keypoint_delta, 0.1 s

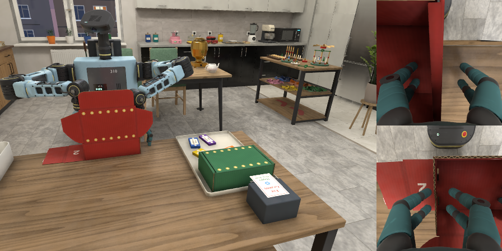R -439 501 998, 0 100 0, 96 0 28, 31, tips 18 -22 131, 19 25 131, -19 21 130, -19 -24 130. L -219 548 1050, 0 100 0, 96 0 28, 78, tips 19 46 131, 19 -48 132, -19 -48 132, -19 46 131. Base. Camera 1371, 1 40 92, 100 -2 0

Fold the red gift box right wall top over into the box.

R496479500505500502496500499t500497500i500497500m500500501r500500501 L500494501495501499504501501t500500500i500502499m500502499r500500500 B500500500
